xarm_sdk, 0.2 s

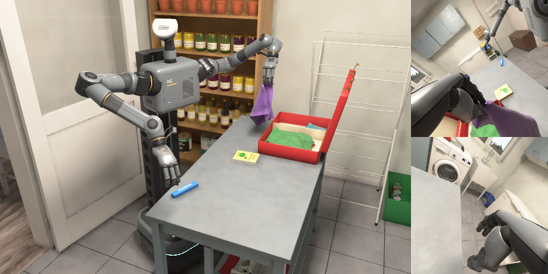R 564 -383 987, -1 -1 -100, 98 -18 0, 56, tips 16 11 124, 27 83 125, 6 83 124, -16 84 121. L 325 452 1156, 8 -14 -99, -54 82 -16, 0, tips 15 -43 121, 24 -56 125, 6 -58 125, -13 -50 121. Base. Camera 1565 -1035 1748, -69 58 -44, 65 76 -2
right.set_servo_cartesian([564.3, -383.4, 987.1, -179.8, 0.6, 79.7])
right.set_gripper_position(498)
right.move_thumb(16.4, 10.5, 123.6)
right.move_index(26.8, 83.0, 124.8)
right.move_middle(5.6, 83.5, 124.5)
right.move_ring(-15.9, 83.6, 121.0)
left.set_servo_cartesian([324.8, 451.9, 1156.1, -170.5, -0.6, -146.6])
left.set_gripper_position(0)
left.move_thumb(14.9, -42.9, 121.5)
left.move_index(24.3, -55.8, 124.8)
left.move_middle(5.6, -58.3, 124.8)
left.move_ring(-12.9, -50.2, 121.1)
base.move(0.0, 0.0, 0.0)

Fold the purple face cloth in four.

right.set_servo_cartesian([564.3, -383.4, 986.9, -179.7, 0.6, 79.7])
right.set_gripper_position(497)
right.move_thumb(16.5, 10.4, 123.6)
right.move_index(27.2, 82.5, 124.8)
right.move_middle(5.6, 83.7, 124.5)
right.move_ring(-16.2, 83.3, 121.0)
left.set_servo_cartesian([343.8, 438.8, 1172.0, -169.9, -0.3, -142.2])
left.move_thumb(20.4, -66.3, 110.2)
left.move_index(22.4, -37.3, 116.1)
left.move_middle(5.6, -48.1, 120.2)
left.move_ring(-13.0, -50.9, 121.0)
